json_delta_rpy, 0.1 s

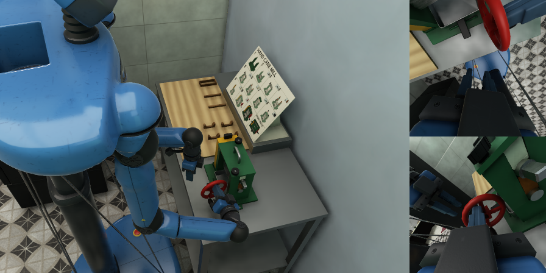R 390 -115 141, 10 97 -22, 82 -20 -54, 0. L 319 -21 152, 0 0 -100, -64 -77 0, 26. Base. Camera -12 -751 1253, 31 60 -73, 91 -40 6

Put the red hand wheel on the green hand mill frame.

{"left": {"position": {"x": 0.5, "y": -8.2, "z": 0.2}, "rotation": {"roll": 0.3, "pitch": 0.2, "yaw": 4.2}, "grip": 0.32}}
